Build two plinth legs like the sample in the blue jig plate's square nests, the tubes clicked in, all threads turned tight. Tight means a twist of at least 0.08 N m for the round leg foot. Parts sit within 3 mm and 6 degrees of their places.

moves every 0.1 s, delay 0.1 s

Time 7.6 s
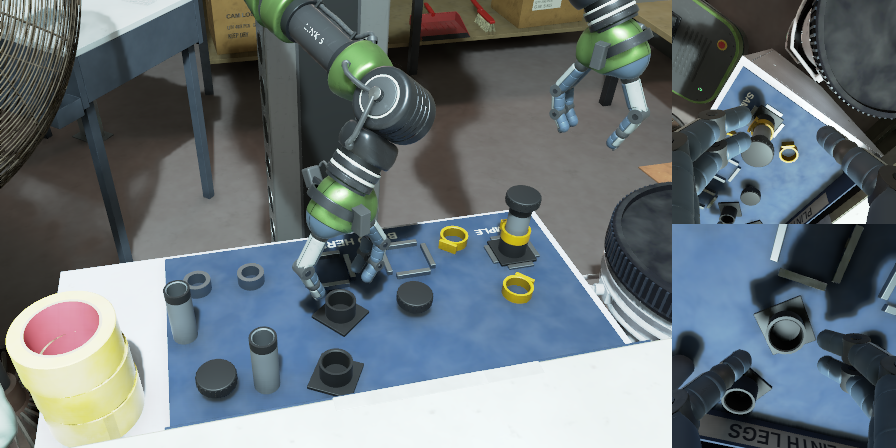C539 R500647403499600500581501558052t500465645i512534647m488534647e466564480 L585617446500600500569500428052t500535646i512466647m488466647e553567543

R505500507500498500500 L503500513 B505500493
R504500506 L502499510 B504500495
R503499504 L501499507500499500500
hold
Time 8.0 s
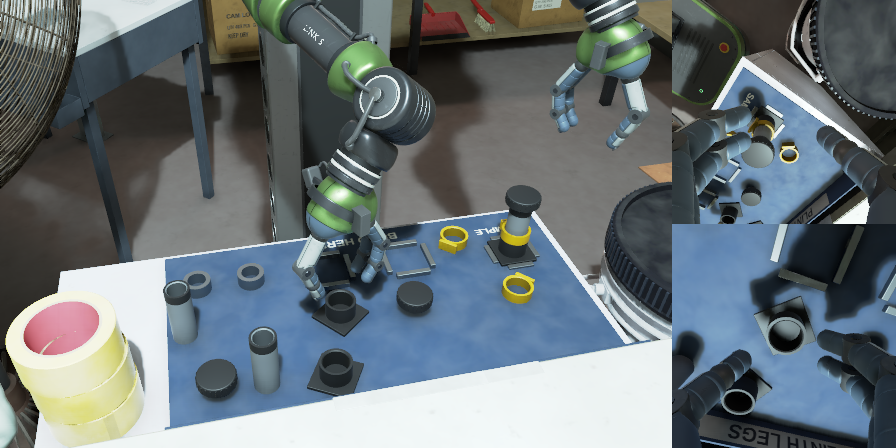C539 R500647403499600500581501558052t500465645i512534647m488534647e465564480 L585617447500600500569500427052t500535646i512466647m488466647e552567543

hold
hold
R499499501 L499499501
hold
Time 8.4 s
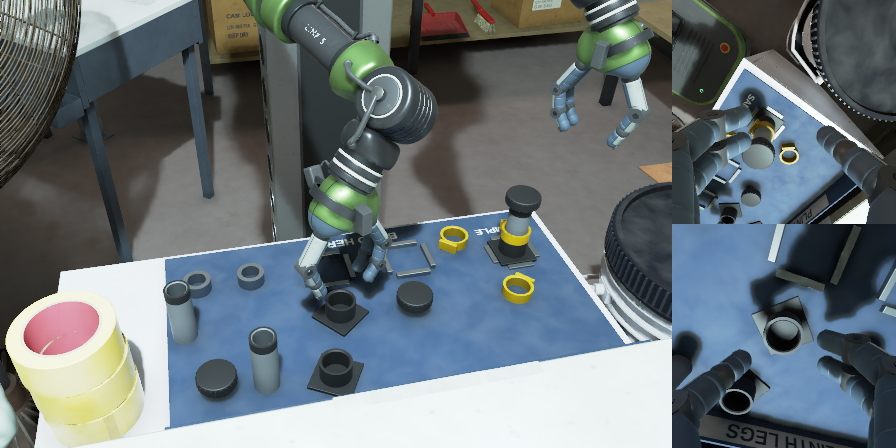C539 R500647404499600500581501558052t500465645i512534647m488534647e466564480 L585617447500600500569500428052t500535646i512466647m488466647e552567544

hold
hold
R499506501
R499513501
R498521501
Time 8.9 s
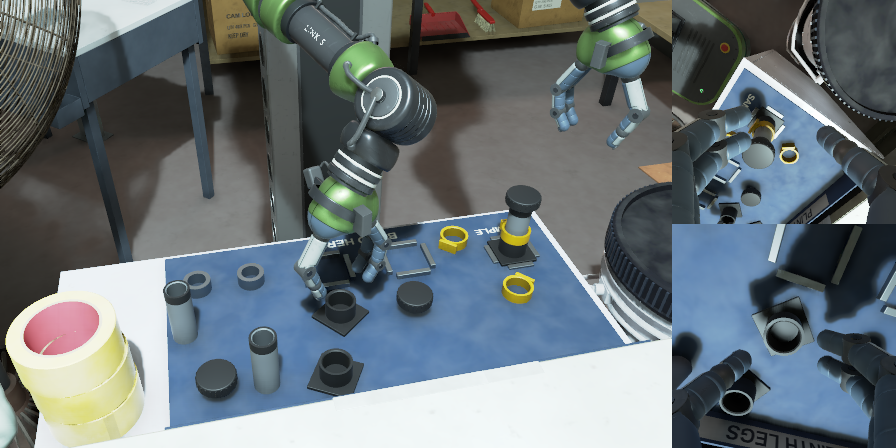C539 R500649404499600500581501558052t500465645i512534647m488534647e466564479 L585617447500600500569500428052t500535646i512466647m488466647e552567544

R498525501500500499500t500504500i500496500m500496500
R498525501t500505500i500495500m500495500
R499521501t500505500i500495500m500495500
R499512501t500505500i500495500m500495500
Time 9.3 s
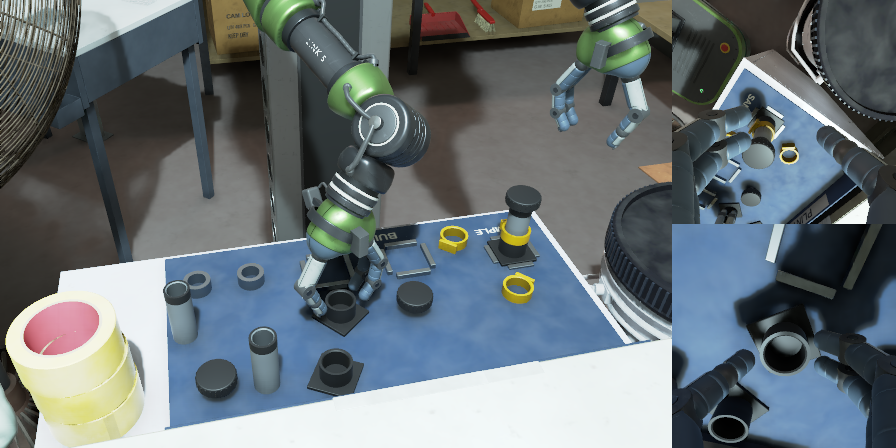C539 R499658404500600500581500558043t500470645i512530647m488530647e468562476 L585617447500600500569500428052t500535646i512466647m488466647e552567544

Rt500505500i500494500m500494500
Rt500505500i500495500m500495500
Rt500505500i500495500m500495500
Rt500502499i500498499m500498499
Rt500506498i500495498m500495498
